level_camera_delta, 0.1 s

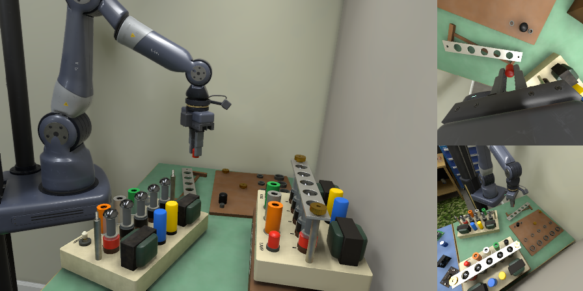R -47 291 902, 1 100 0, 55 0 -83, 19. Base. Camera 1255, 2 29 96, 100 -7 0

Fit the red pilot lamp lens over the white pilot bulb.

R470494454500519501482 B500500500
